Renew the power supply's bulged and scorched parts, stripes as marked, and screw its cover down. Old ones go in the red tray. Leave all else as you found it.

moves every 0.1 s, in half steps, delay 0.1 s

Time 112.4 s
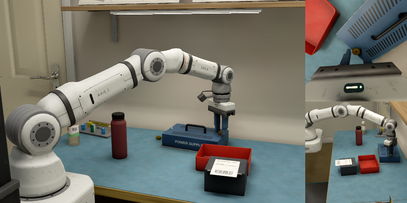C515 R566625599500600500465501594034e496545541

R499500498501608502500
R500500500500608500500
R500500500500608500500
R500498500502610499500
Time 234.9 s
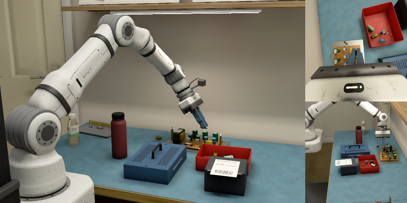C515 R550616593549584475454500411004e473519544

R510500476
R516500457501500504500
R522500441502500506500
R530500420504500507500
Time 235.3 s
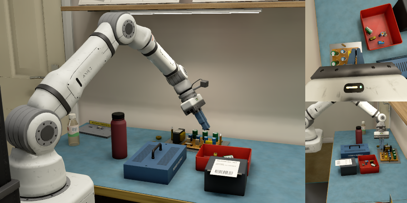C515 R552616588547585476454500411004e474517542

R536500405505500509500
R537500401505500509500
R536502405505500509500
R531510417502500508500
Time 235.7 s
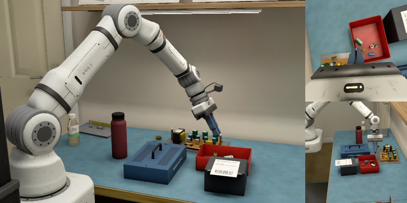C515 R559617569542588479454500411004e478511530

R526522434502500506500
R517544459
R508564479501500502500
R503570491
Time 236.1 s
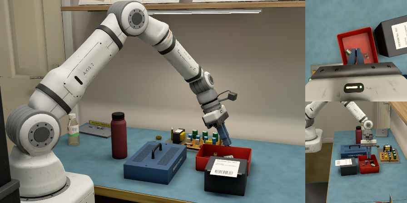C515 R565622555538590481454500411004e484510523

R501564498
R500546500
R498530501500500500510
R498514501500500500508
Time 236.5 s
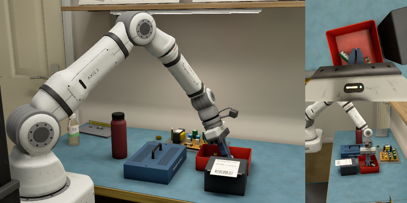C515 R565635553537591480454500411004e489517526

hold
hold
R500500500
hold
